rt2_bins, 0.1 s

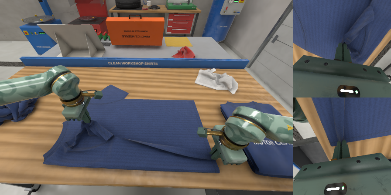R 314 -254 868, -3 0 -100, 100 -1 -3, 4. L 447 256 906, 1 0 -100, -100 1 -1, 2. Base. Head 0 46. Camera 164 0 1333, 70 0 -72, 0 -100 0

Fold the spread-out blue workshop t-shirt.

0 129 128 125 128 128 128 250 130 128 119 128 128 128 253 128 128 128 128 128
